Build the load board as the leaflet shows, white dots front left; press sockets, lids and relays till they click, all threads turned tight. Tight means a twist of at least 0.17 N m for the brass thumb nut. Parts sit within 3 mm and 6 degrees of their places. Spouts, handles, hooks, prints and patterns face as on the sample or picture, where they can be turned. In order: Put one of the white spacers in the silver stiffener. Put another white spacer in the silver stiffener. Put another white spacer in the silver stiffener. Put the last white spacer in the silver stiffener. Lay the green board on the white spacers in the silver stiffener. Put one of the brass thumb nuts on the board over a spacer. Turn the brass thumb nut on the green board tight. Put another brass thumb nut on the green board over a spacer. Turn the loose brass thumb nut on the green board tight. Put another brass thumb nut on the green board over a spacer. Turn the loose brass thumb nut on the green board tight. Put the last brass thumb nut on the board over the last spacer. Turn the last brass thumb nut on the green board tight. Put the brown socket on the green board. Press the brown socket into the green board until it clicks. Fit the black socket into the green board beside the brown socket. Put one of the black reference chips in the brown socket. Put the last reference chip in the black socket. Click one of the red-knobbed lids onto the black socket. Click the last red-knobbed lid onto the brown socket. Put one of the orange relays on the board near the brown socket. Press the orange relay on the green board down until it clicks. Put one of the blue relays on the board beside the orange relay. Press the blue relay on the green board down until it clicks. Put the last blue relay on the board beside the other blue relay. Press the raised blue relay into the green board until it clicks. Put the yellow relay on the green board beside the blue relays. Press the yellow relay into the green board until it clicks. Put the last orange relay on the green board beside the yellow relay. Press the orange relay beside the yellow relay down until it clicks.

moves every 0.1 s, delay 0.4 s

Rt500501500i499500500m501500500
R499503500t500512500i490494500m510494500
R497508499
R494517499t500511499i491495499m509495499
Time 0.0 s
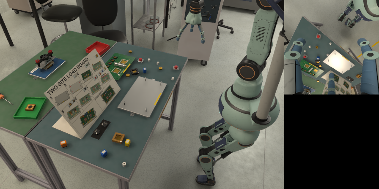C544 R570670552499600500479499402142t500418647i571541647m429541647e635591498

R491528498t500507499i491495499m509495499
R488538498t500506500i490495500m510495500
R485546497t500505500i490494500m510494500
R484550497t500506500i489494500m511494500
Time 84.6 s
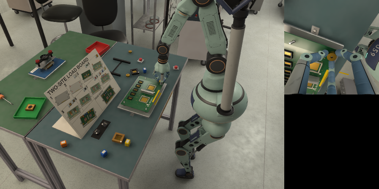C544 R529737531500600500584500446022t500482646i516509647m483510646e568598521

R500500500500559500500t500517491i475486484m524485485
R500500500500558500500t500519489i473485481m526484482
R500500500500557500500t500520489i471484480m527484481
R500500501500557500500
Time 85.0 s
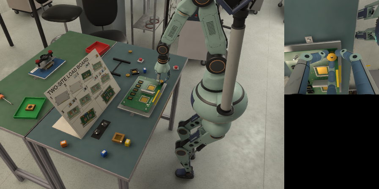C544 R529737531500600500533500405020t500483645i516509646m484509646e568598521

R500499500500558500500m527486482
R500499500500558500500
R500500500500557500500
R499500500500558500500
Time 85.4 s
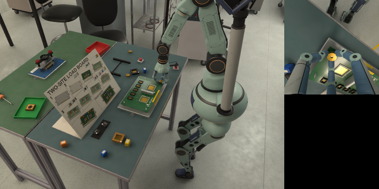C544 R529737531500600500448499415019t500483645i516509646m484508646e568598521

R499499500500558500500
R499499501500557500500
R499500501500558500500
R499500500500558500500m527488483
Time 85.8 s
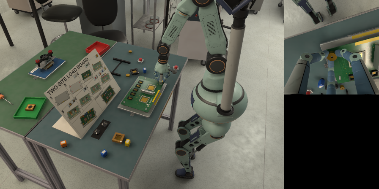C544 R529738531500600500401500486019t500483645i516509646m484507646e568598521

R499499501500557500500
R499499501500558500500
R499500501500558500500
R499500501500558500500
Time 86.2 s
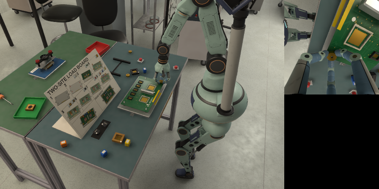C544 R529738531500600500434500575019t500483645i516509646m484507646e568598521

R499499501500557500500
R499500501501558500500
R500500501501558500500t500521488m528489482
R500499501500557500500t500516492i477488486m522491488
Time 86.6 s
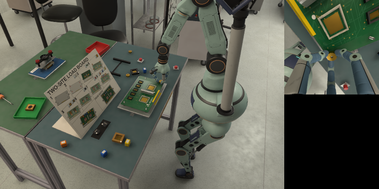C544 R529738531500600499505501600019t500483645i516508646m484507646e568598521

R500500501500558500500t500505498i492496497m508497497
R500500501500550500500t500499500i501500500m499500500
R500500501500509500500t500497500i503501500m498501500
R500500501500466500500t500495500i504502500m497502500
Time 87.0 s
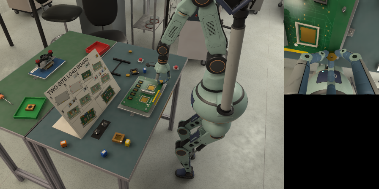C544 R529738531500600500580500560019t500483645i515509646m484507646e568598521

R500500501500446500500
R500500500500443500500t500498500i502501500m499502499
R500500500500442500500t500499500i502501500m498502500
R500500500500443500500t500499500
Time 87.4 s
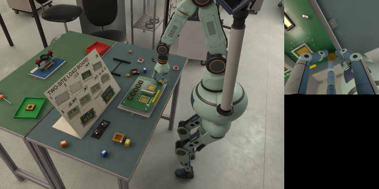C544 R529737531500600500596500528025t500480646i518510647m481508647e568598521

R500500500500442500500i501501500m499502501
R500500500500442500500t500499501
R500500500500443500500t500499501m500501500
R500500500499442500500
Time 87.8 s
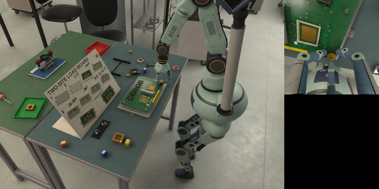C544 R529737531500600500532500595031t500477646i521511647m479511646e568598521

R500500500499442500500
R500500500500443500500
R500500500500442500500
R500500500500442500500
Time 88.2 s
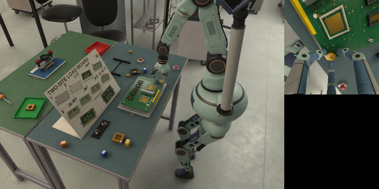C544 R529737531500600500456500590033t500476647i521512647m479512647e568598521

R500500500500443500500
R500500500500442500500
R500500500500442500500
R500500500500443500500
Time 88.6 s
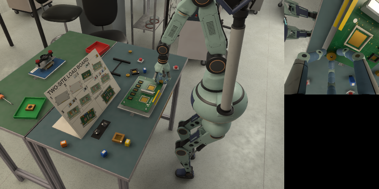C544 R529737531500600500403500524033t500476647i521512647m479512647e568598521

R500500500500442500500
R500500500500442500500
R500500500500443500500
R500500500500442500500
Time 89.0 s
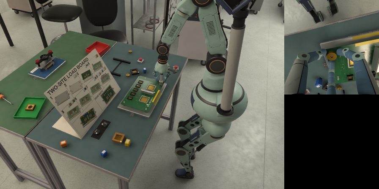C544 R529737531500600500419500441033t500476647i521512647m479512647e568598521

R500500500500442500500
R500500500500442500500t500506500i495498500m504498500
R500500500500442500500
R500500500500446500500t500506500i495497500m504498500
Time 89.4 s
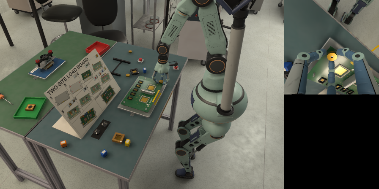C544 R529737531500600499494499400033t500476647i521512647m479512647e568598521

R500500500500466500500t500506500i495497500m505498500
Rt500506500i499499500m501500500
Rt500505497i493495496m507497496
Rt500513492i482489489m518490489
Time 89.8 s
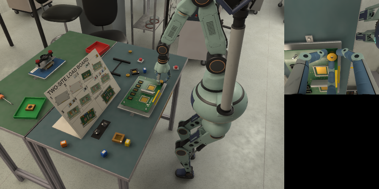C544 R529737531500600500573500431025t500480647i518510647m481510647e568598521

R501501500500504500500t500521487i473483481m528485482
R501500500500524500500t500523487i472483480m529485481
R501499500500547500500
R501499500500557500500
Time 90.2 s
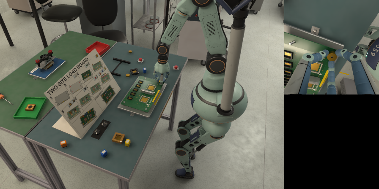C544 R529737531500600500585500447022t500483647i516510647m482510647e567598521

R501499500500559500500i472484480m527487482
R500499500500559500500
R500499500500559500500
R500499500500559500500
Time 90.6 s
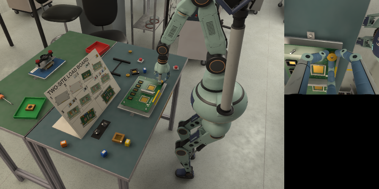C544 R529738531500600500551500414019t500484646i516509646m484508645e567598521

R500499500500558500500
R500499500501558500500
R499499500501558500500
R499499500500558500500
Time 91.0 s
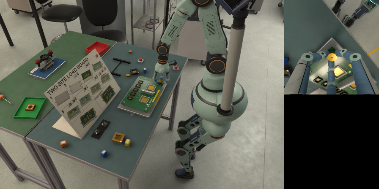C544 R529738531500600499464500407019t500484646i516509646m484508645e567598521

R499499500500558500500
R499499500500558500500
R499499500500558501500
R499499501500559501500
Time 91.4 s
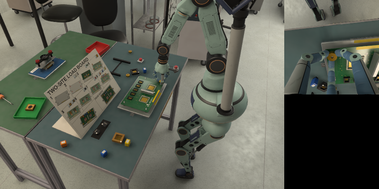C544 R529738531500600500405500468019t500484646i516509646m484508645e567598521

R499499501500559500500
R499499501500559500500
R499499501501559500500i471485480m526487483
R499499501501559500500
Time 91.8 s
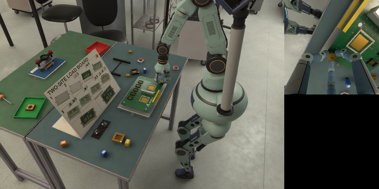C544 R529738531500600500415500553019t500484646i516509646m484508645e568598521

R499499501500558500500
R499499502500559500500
R499499502500559500500
R500499502500559500500
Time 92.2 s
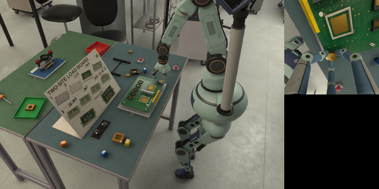C544 R529738531500600500488500599019t500484646i516508646m485508645e567598521

R500499502501558500500
R500499502501559500500
R501499501500555500500
R501499501500534500500
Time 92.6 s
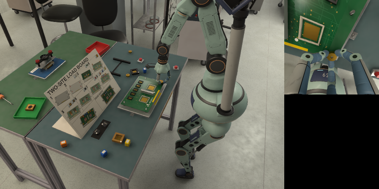C544 R529738531500600499577500563019t500483646i516509646m484508646e567598521

R501499501500511500500
Rm528489483
hold
R500500500500500500500
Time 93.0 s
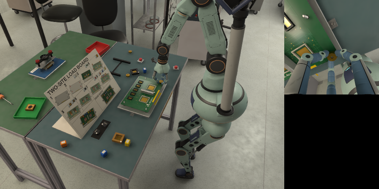C544 R529738531500600500600500498019t500484646i515509646m484508646e567598521

hold
hold
hold
Rt500519490i475486484m524490486
Rt500508496i489494494m511495495
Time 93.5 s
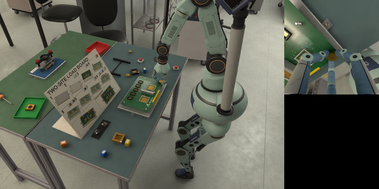C544 R529738531500600500600500493019t500484646i516509646m484508646e567598521

Rt500499500i501500500m499500500
Rt500497500i502501500m498501500
Rt500496500i503502500m496502500
Rt500494500i504503500m495503500
Rt500494500i504503500m495504500
Rt500496500i502501500m498502500
R500500500500498500500m500501500
R500500501500480500500
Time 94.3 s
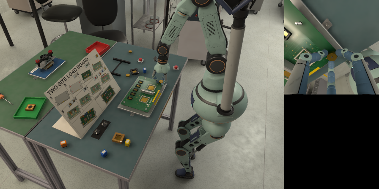C544 R529738531500600500600500493028t500479646i519511647m480510646e567598521

R501499501500457500500
R501499501500444500500
R500500500500441500500
R500500500500442500500
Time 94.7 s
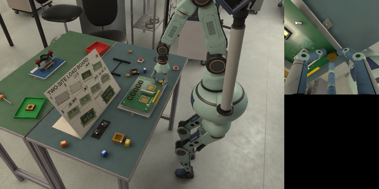C544 R529738531500600500600500506034t500475646i521513647m478513646e567598521

R500500500500442500500
R500499500500441500500
R500499500500442500500
R500500500500442500500
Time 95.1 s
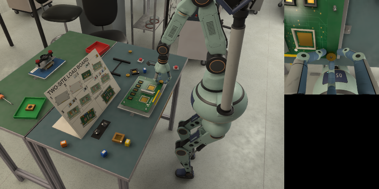C544 R529738531500600500560500580034t500475646i521512647m478513646e568598521

R500500500500441500500
R500500500500442500500
R500500500500442500500t500503500i497498500m502499500
R500500500500441499500t500505500i496497500m503498500
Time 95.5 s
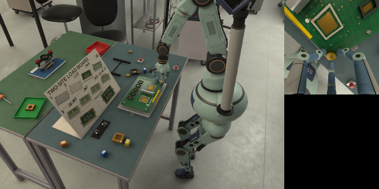C544 R529737531500600500476500597034t500475646i521512647m478513646e568598521

R500500500500443499500m503498500
R500500500500462500500t500505500i496498500m503498500
R500500500500484500500t500505500i495498500m504498500
Rt500500501i499500500
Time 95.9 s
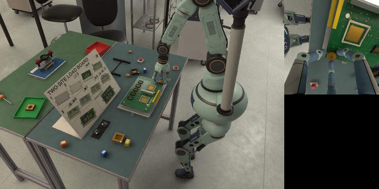C544 R529737531500600500409500542030t500477646i519511647m479512646e568598521

Rt500499500m504498501
R500500501t500504498i496497498m502499499
Rt500514494i484490492m512493493
R500500500500502500500t500519491i477486486m520489487
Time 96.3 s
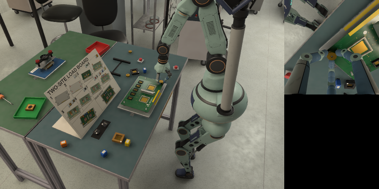C544 R529737531500600500400500508024t500480647i517511647m483510647e568598521

R500500500500520500500i477486486m519489488
R500500500500544500500m518490489
R500499500500556500500t500517491i476486485m519490488
R500499500500558500500t500520489i474485482m522489486
R499499500500558500500t500522488i471483480m524487484
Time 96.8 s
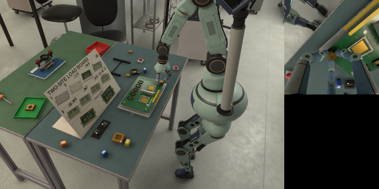C544 R529738531500600500402500521019t500483646i516510647m485508645e568598521

R499499501501559500500t500523487i470483479m526487483
R499499501501558500500
R499499501500558501500i471483479
R499499501500558501500
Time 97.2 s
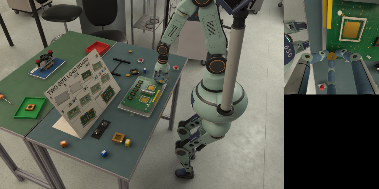C544 R529738531501600499453501588019t500483646i516510646m485508645e568598521

R499499501501558500500
R499499502501558500500
R499499502500559500500
R499499503500559500500
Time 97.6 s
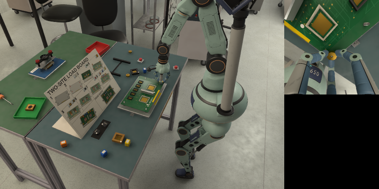C544 R529738531500600499539501592019t500483646i516509646m486508645e568598521

R499499503500558500500i469486479m523485484
R500499503500539500500
Ri469491480m522479482
R501499500501503500500i470494481m521477482
